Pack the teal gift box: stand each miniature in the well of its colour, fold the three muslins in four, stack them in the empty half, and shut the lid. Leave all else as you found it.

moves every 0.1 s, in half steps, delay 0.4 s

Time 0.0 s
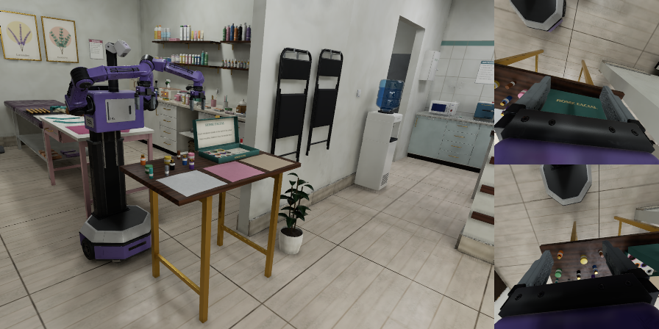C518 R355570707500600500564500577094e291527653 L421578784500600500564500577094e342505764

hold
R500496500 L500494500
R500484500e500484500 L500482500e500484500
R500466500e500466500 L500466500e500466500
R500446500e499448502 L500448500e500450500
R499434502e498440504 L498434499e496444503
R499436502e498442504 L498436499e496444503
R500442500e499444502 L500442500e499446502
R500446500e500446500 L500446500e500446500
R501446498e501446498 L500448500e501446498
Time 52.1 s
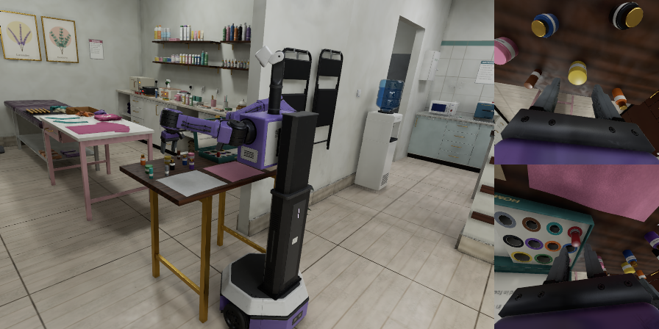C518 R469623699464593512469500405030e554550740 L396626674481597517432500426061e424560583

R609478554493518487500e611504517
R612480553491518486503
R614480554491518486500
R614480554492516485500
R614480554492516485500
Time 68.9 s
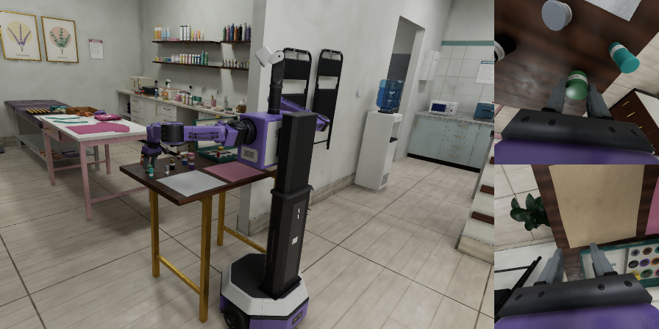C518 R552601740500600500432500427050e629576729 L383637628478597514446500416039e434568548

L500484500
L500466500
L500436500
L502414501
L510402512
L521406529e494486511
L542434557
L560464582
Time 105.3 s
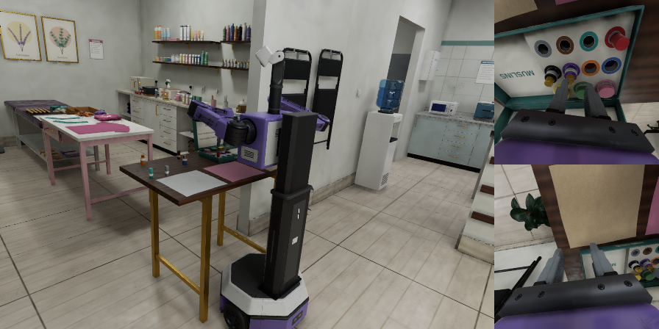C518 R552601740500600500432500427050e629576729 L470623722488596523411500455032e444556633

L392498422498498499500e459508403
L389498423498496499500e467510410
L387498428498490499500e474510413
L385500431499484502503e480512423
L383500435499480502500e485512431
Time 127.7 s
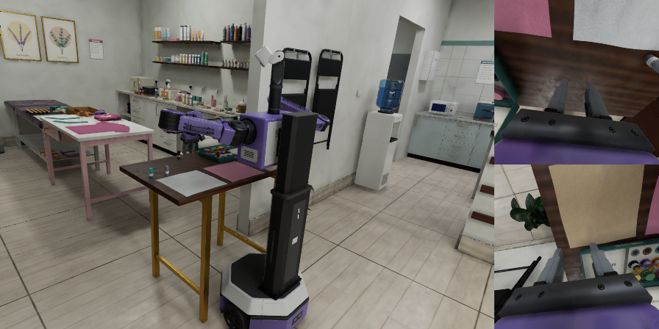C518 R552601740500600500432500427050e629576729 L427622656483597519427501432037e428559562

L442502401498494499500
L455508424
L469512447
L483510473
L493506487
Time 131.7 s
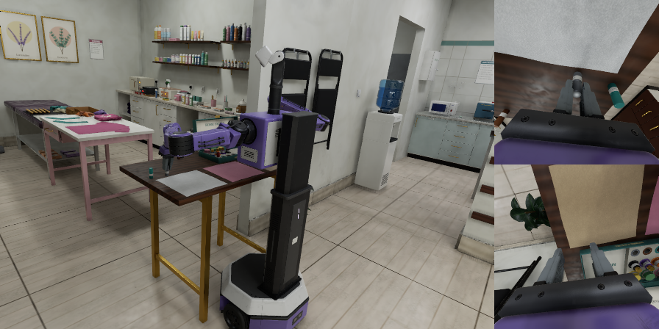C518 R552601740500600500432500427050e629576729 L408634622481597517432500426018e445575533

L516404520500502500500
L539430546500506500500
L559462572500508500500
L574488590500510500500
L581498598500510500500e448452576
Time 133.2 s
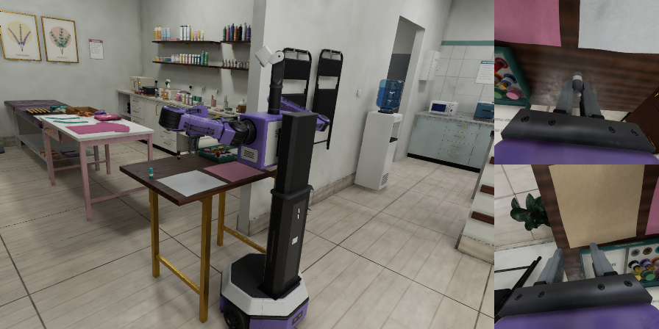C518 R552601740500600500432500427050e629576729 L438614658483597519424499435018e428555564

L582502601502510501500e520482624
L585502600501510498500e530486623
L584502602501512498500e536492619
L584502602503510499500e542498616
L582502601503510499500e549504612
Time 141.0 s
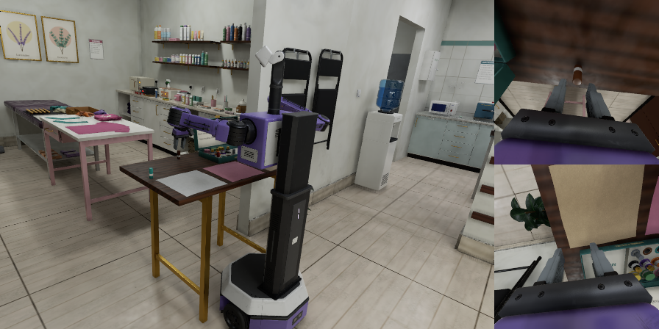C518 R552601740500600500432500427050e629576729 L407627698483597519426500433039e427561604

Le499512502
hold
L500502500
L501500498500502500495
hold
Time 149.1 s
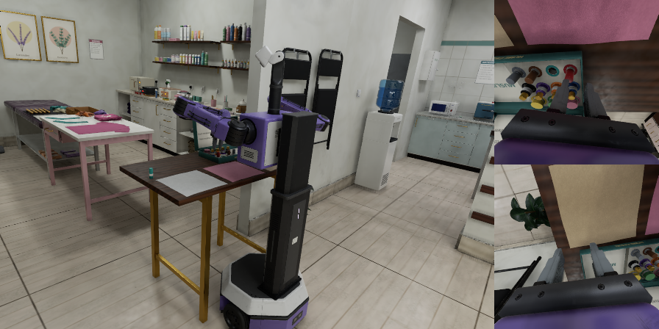C518 R552601740500600500432500427050e629576729 L465622693486596522415500447030e432550612

L413502399497488501500e495524375
L412502401499488502500e504528375
L412502401499488502503e512532377
L413502399499488502500e520534377
L413502399498488499500e528538384
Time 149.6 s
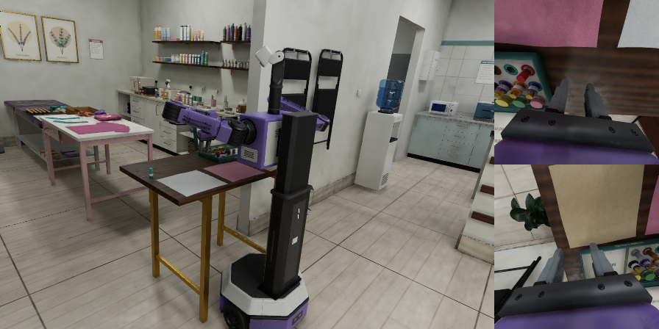C518 R552601740500600500432500427050e629576729 L447622673485597521420500440033e426553587

L413500399498488499500e535542387
L413502399498488499500e540546399
L413502399497488501500e544550406
L413502399497488501500e548546415
L413502399497488501503
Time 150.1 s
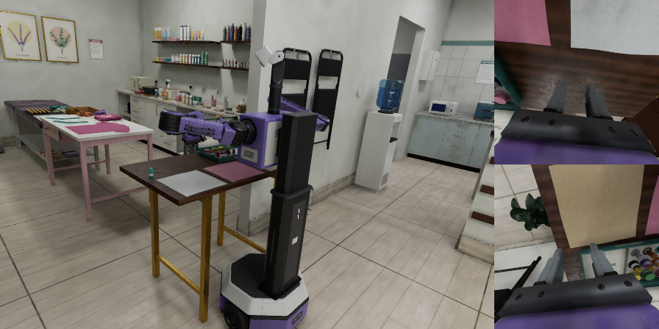C518 R552601740500600500432500427050e629576729 L429622653483596520425500433036e429559561

L412500401499488502500
L412500401500488500500
L413500399500488500500
L418500404498488499500
L426502413497490501500
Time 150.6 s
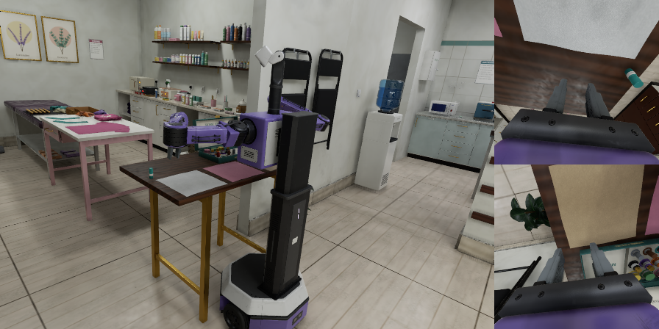C518 R552601740500600500432500427050e629576729 L412622632482597518431500428039e438569542

L443508433497492501500
L461512454499494502500
L479510475
hold
hold
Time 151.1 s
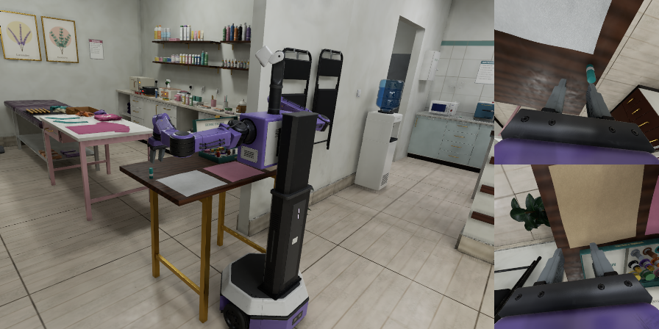C518 R552601740500600500432500427050e629576729 L395622613481597516437500422039e447575532

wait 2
L499510502
L499520502
L499528502
L500532500
L500534500
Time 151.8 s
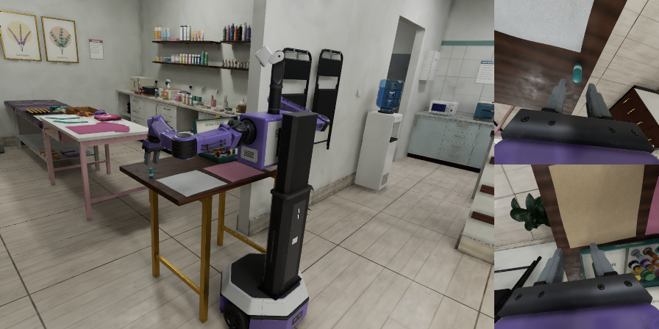C518 R552601740500600500432500427050e629576729 L391624608480597516438500421039e449576530

L500534500
L500532500
L500526500
L500518500
hold
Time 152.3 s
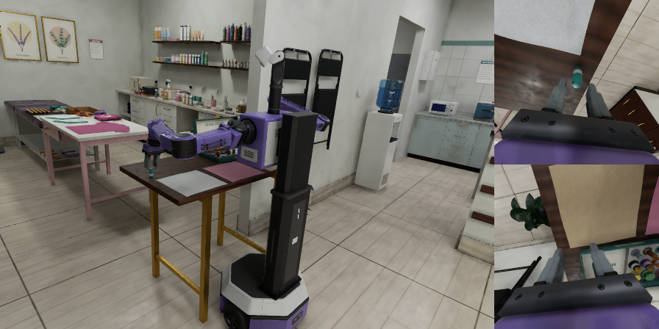C518 R552601740500600500432500427050e629576729 L391629609480597516438500421039e449577530

hold
L500500500500500500495
hold
L500500500500500500495
hold
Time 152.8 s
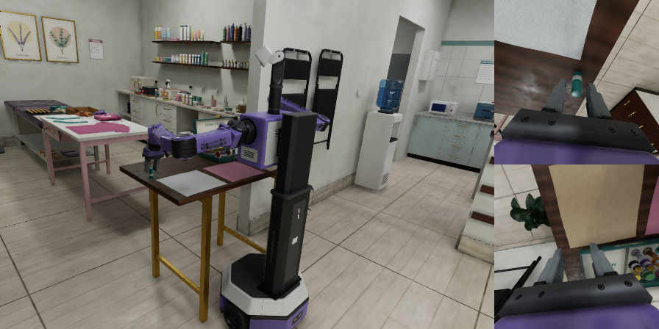C518 R552601740500600500432500427050e629576729 L391634609480597515438500421039e449577530

L500500500500500500495
hold
L500498500500500500495
hold
L500498500500500500495
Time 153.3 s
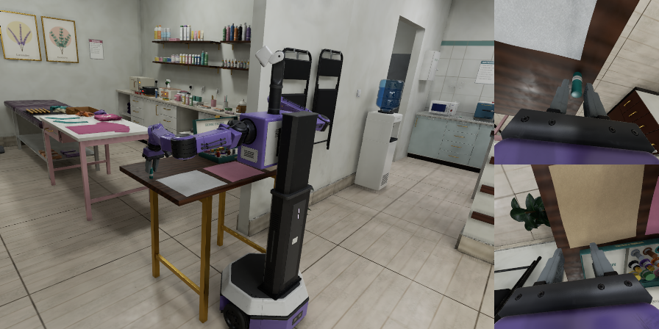C518 R552601740500600500432500427050e629576729 L391634609480597515438500421030e449577530

hold
hold
hold
L500488500500500500495
L500470500
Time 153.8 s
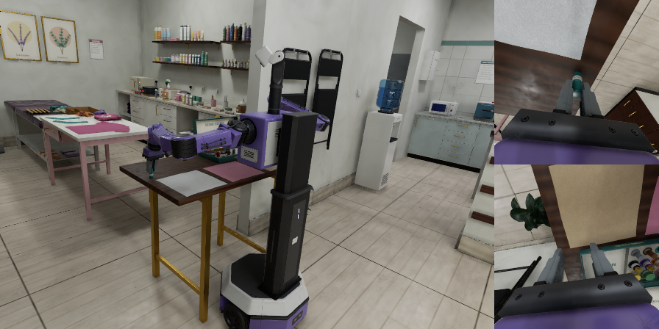C518 R552601740500600500432500427050e629576729 L391634609480597515438500421018e448577530

L500442500
L502420501
L508404506
L516404517500502500500
L538430543500504500500
L558462570500506500500
L575488588500508500500
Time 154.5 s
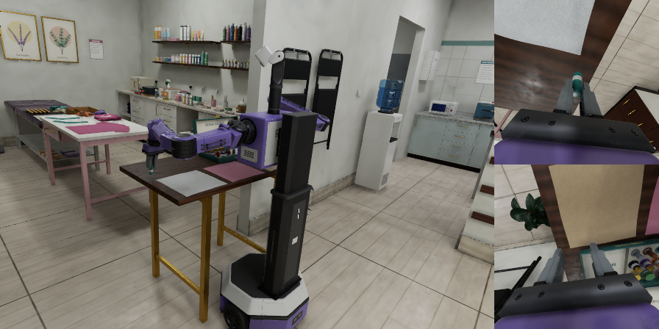C518 R552601740500600500432500427050e629576729 L391626609480597516438500421018e449577530

L581498595500510500500
L584502597501510498500
L585502595501510498500
L585502595501510498500
L585502595501510498500
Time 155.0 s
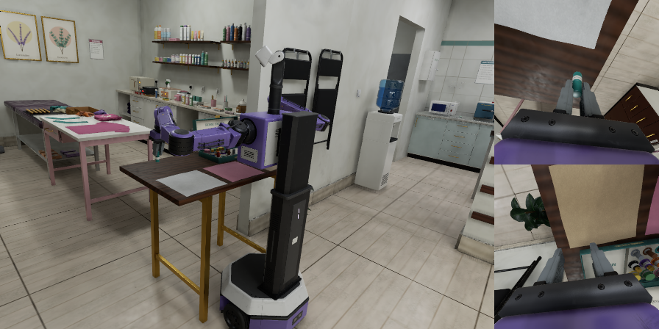C518 R552601740500600500432500427050e629576729 L399613618480597516436499423018e444573534

L584502597501512498500
L584502597501510498500
L584502597502510501500e462460596
L584502597502510501500
L584502597503510499500
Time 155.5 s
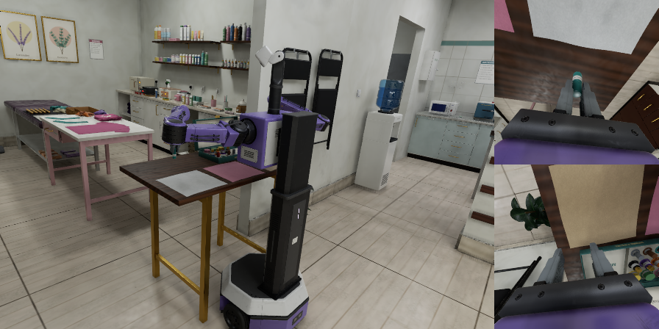C518 R552601740500600500432500427050e629576729 L416614638481597517431499428018e436565545

L584500597501512498500
L584500597501510498500e490462617
L584500597500510500500e496472622
L584500597502510501500e504476620
L584502597503510499500e513478620
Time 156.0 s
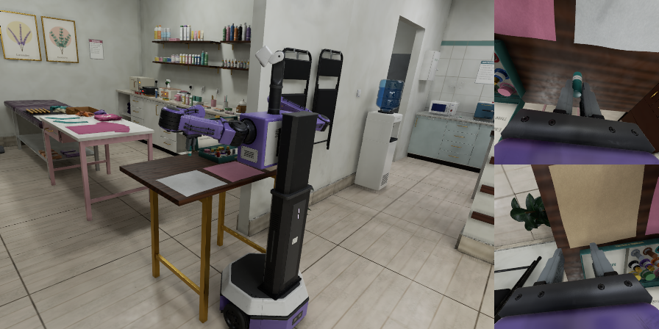C518 R552601740500600500432500427050e629576729 L433614658482597518426499433018e428556565

L584502597503510499500e521480618
L584502597503510499500e528486617
L583500599503512499500e537490617
L583500599503510499500e542496613
L579500594501510498500e545502606
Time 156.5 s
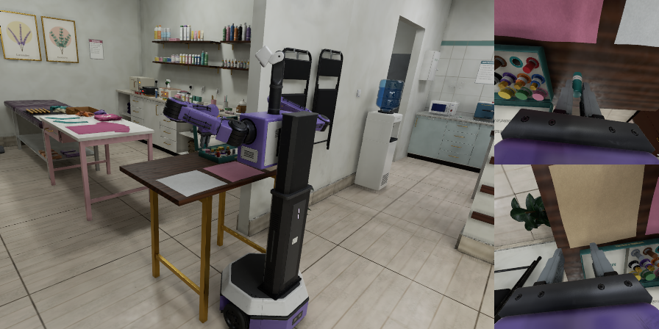C518 R552601740500600500432500427050e629576729 L451615678484597519422499438018e427549591

L575504588500510500500e547506595
L560514571502508501500
L542528549502506501500
L521540529
L507548513
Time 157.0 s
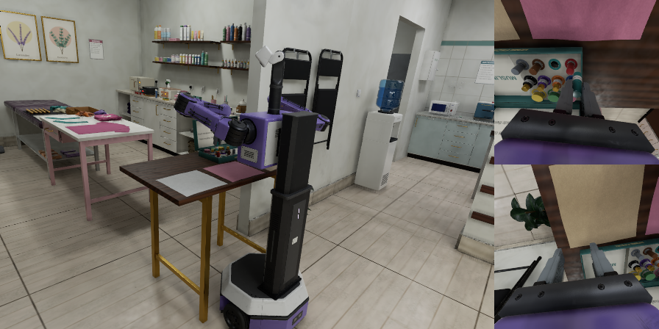C518 R552601740500600500432500427050e629576729 L468615697485597520417500443018e435547615

L502550505e497528510
L499542502e494528506
L500528500e495520504
hold
hold
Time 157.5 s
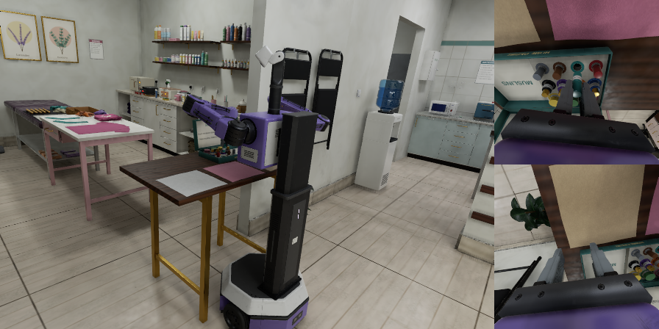C518 R552601740500600500432500427050e629576729 L476621708486597521415499447018e441549626

hold
hold
L500502500
L500504500
L500508500
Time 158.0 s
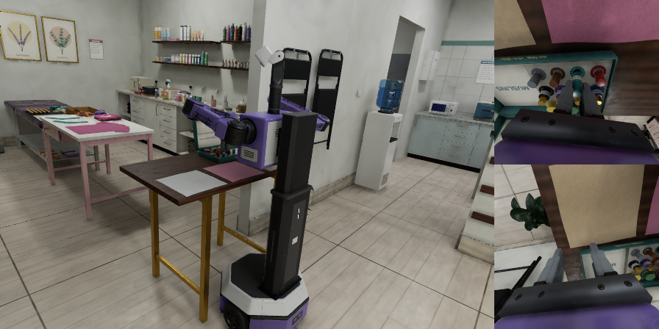C518 R552601740500600500432500427050e629576729 L476627708486597521415500447018e440553627

L500512500
L500514500
L500516500
L501518498
L501518498
L500518500
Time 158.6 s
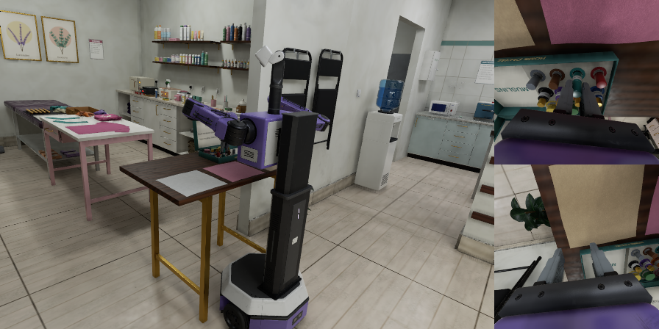C518 R552601740500600500432500427050e629576729 L476628708486597521415500447018e440553628

L500516500
L500512500
hold
hold
hold
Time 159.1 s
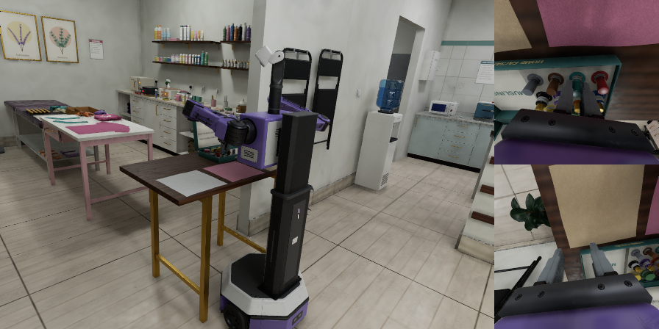C518 R552601740500600500432500427050e629576729 L476632708486597521415500447018e440555628

L500500500500500500510
L500500500500500500509
hold
hold
hold
hold
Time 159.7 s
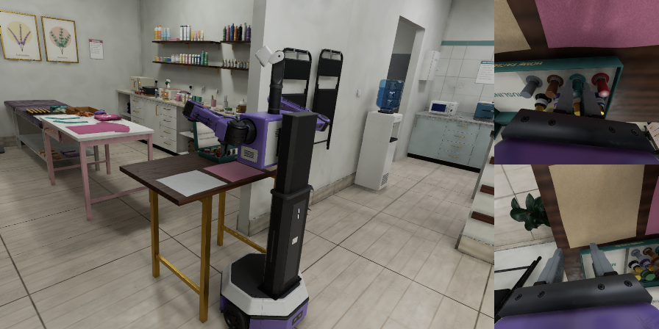C518 R552601740500600500432500427050e629576729 L476633708486597521415500447022e440555629

L498488499
L498472499
L500450500e498482490
L501436498
L497426494
L489424483500500500505
L477428463496494495500e483464455
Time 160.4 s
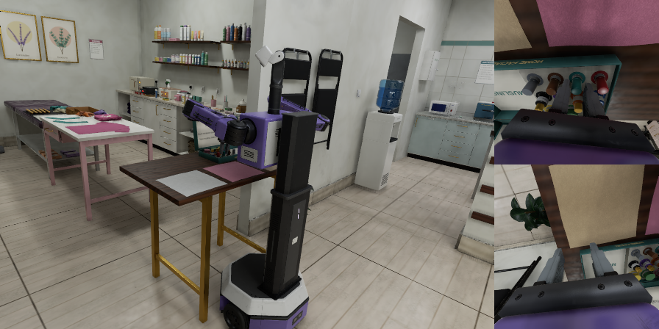C518 R552601740500600500432500427050e629576729 L476631708486597521415500447027e440555628

L466436441491488491504e477468442
L453446423488484489500e469474427
L444454409486482488504e468474415
L441458403485482490500e468480408
L440460400485482490505e471484405
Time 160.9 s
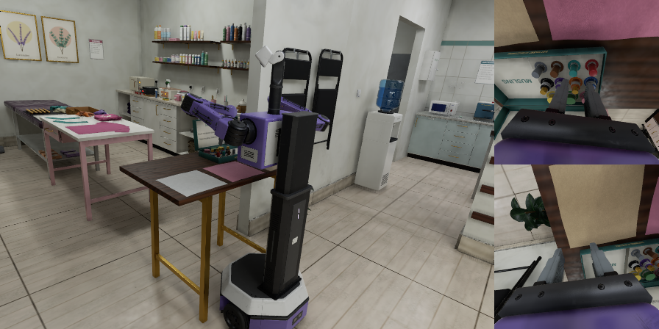C518 R552601740500600500432500427050e629576729 L474616704487597521416500446037e439548623

L441460398485482490500e477488404
L442462401484482487503e481490404
L445464404486484488500e488492408
L451466414485484490500e492496418
L462474432489488492500
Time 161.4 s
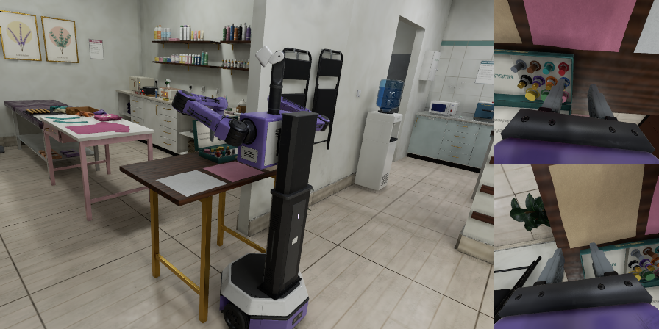C518 R552601740500600500432500427050e629576729 L463606686493599511423501436045e433543606

L472482451491490495500
L483490473
L491496486496498498503
hold
hold
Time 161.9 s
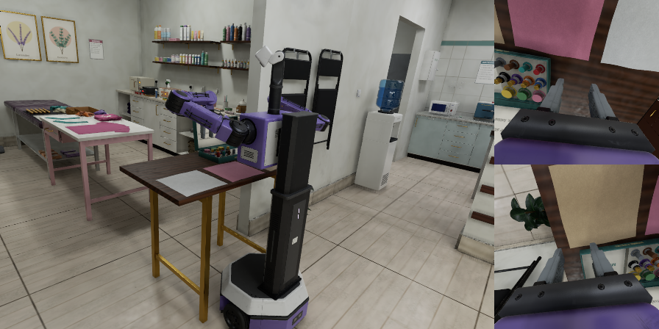C518 R552601740500600500432500427050e629576729 L453599668499600502431501428048e430542588

L500500500
hold
hold
hold
B496500500
B485500500
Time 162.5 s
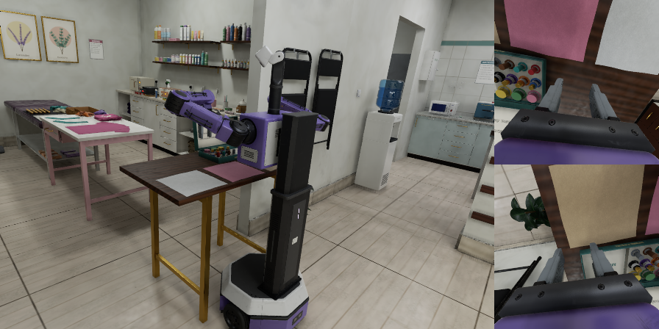C518 R552601740500600500432500427050e629576729 L452598666501600500432501427051e430542584

B468500500
B454500500
B445500500
B443500500
B447500500
B457500500
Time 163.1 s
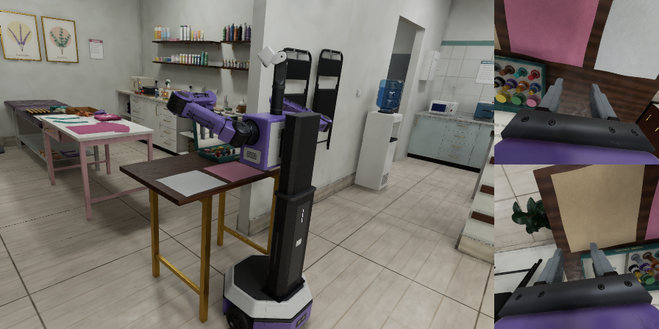C518 R557601735501600500432500427050e634576725 L457599661501600500432501427051e434542581

B472500500
B488500500
hold
hold
hold
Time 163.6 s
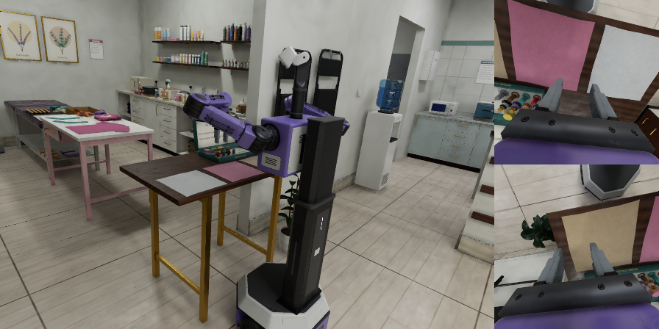C518 R578601716500600501432500427050e653576706 L478598642500600501432501427051e454542562

hold
hold
hold
hold
hold
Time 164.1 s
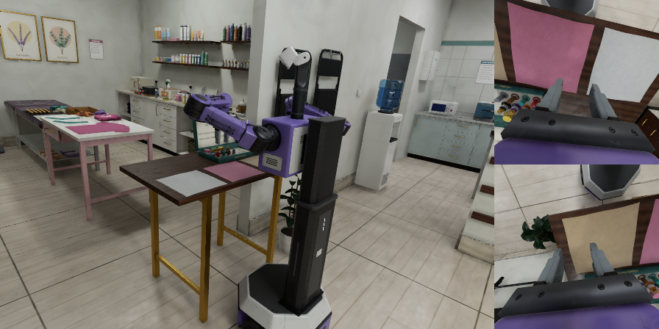C518 R578601716500600500432500427050e655576704 L478599642501600500432501427051e456542560

hold
R501500498e502494496 L501500498e497494501
Re506488494 Le495488502
R500502500e506480492 L500502500e494480503
Re507476490 Le492478502
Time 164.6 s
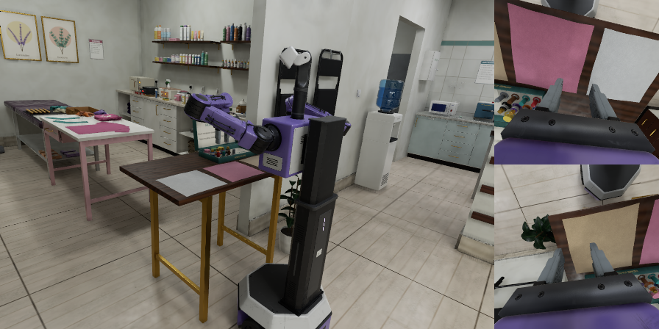C518 R578601716500600500432500427050e656576704 L478599641501600500432501427051e456542560

Re508472489 Le491474504
Re508470489 Le491472504
R500500500e508468489 Le491470504
Re507468490 Le493472505
Re507470490 L500500500e493474505
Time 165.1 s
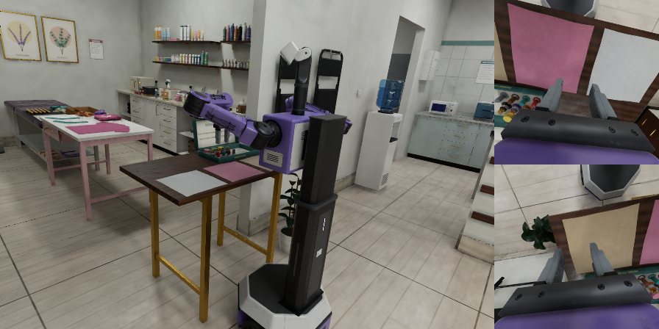C518 R578601716500600500432500427050e656574703 L478599641501600500432501427051e455539560

Re505474491 Le494476503
R500498500e504478493 L500498500e495480504
Re503484495 Le496486503
hold
hold
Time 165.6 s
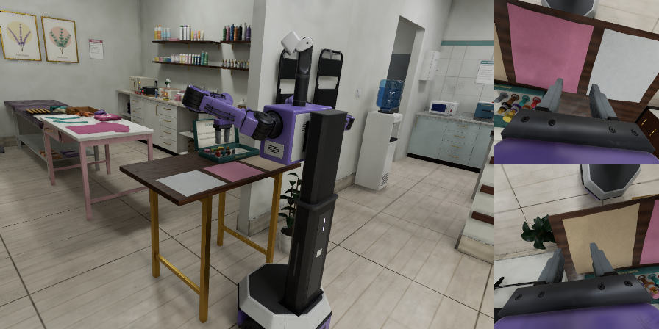C518 R578601716500600500432500427050e658567701 L478599641501600500432500427051e454533562

hold
R488502498 L496504503500500500497
R472508494500500500497 L492512507
R445518489 L486520513
R422528485 L481526519
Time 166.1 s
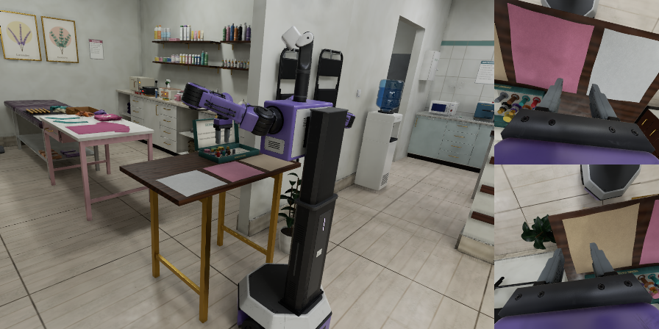C518 R578601716500600500432500427050e659564700 L478599641501600500432501427051e453531562

R400534483500502500500 L476534523
R390540482 L471542528500502500497
R383542481 L467548532
R380542479501502503496 L463552535
R378542478 L462556537e495538531
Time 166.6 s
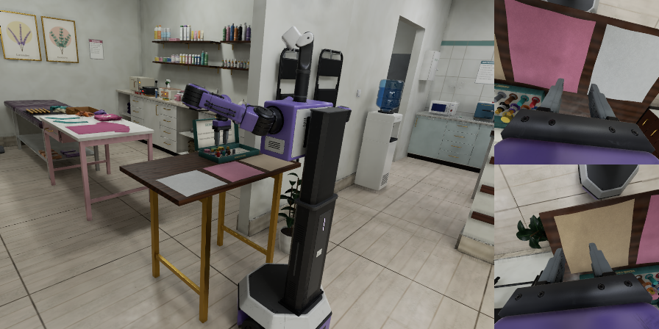C518 R569604714501600500432501427047e654557706 L476602644501600500432500427048e453532564

R378542478e351454529 L462556537502502501496
R376542477e355476520 L461558538
R377542475498500504497e358494510 L461558538
R377542475e363504501 L461556538
R379542476e365514493 L462554537502502501496
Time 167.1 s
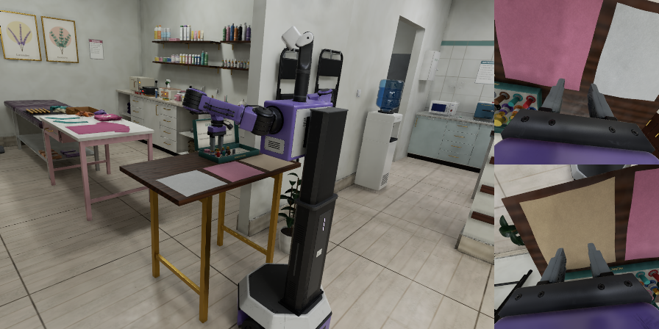C518 R545613710501600501431502428043e628534718 L469612650501600500431500428041e452536570

R378542478499502502500e372520486 L465552536
R378542478501502503497e375528479 L467552532
R378542478e379536472 L474548527
R383542476 L481542519
R399544480499502502500 L486538513499500502500
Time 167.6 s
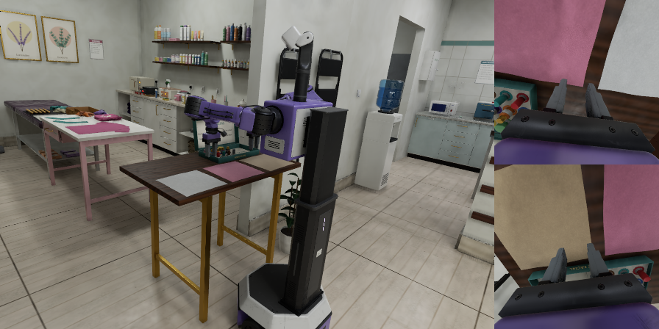C518 R521622706501600500431501428040e598531720 L461624658501600500430501428037e452545577

R420544484 L491536509
R447548490 L494536506
R469552495 L496536503
R486552497 L499540502
R496550500e490534497 L500540500
